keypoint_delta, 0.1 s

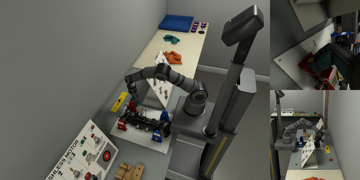R -78 1016 911, -46 84 -28, 86 35 -37, 9, tips 12 24 105, 13 53 105, 6 37 62. Base. Camera 1066, -4 68 73, 100 6 0

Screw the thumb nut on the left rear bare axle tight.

R464494514574524470561504476t502519493i503482493m500500498 B500500500
